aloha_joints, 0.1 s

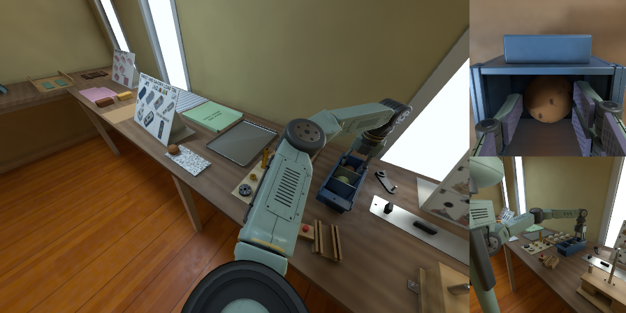R joints 11 103 100 53 73 90 -28, 758 -407 57, 0 0 -100, -57 -82 0, 48. Torso joints 618. Base. Camera 238 12 533, 73 10 -68, 14 -99 0
[0.190, 1.804, 1.752, 0.934, 1.275, 1.565, -0.493, 0.40, 0.618, 0.000, 0.000, 0.000]

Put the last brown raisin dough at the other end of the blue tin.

[0.193, 1.819, 1.745, 0.923, 1.268, 1.583, -0.489, 0.40, 0.618, 0.000, 0.000, 0.000]
